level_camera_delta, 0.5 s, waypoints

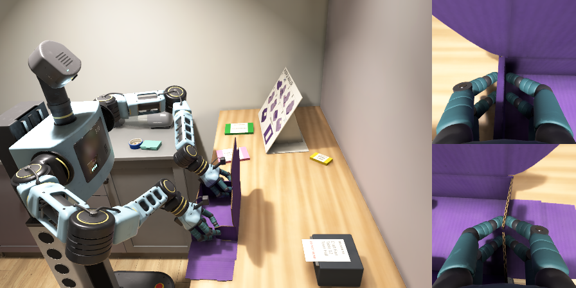R -78 763 740, 63 78 -3, -5 0 -100, 0, tips 19 -5 130, 19 7 130, -19 6 130, -19 -6 130. L -14 761 948, 68 74 -4, -9 3 -100, 8, tips 19 10 127, 19 -15 130, -19 -15 130, -19 10 127. Base. Camera 1643, -5 51 86, 100 9 0

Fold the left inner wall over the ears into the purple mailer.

R501507500500500500500t499523485i501464473m501466474r501534475 L502494499501499500498t500500500i500501500m500503499r500498499 B500500501
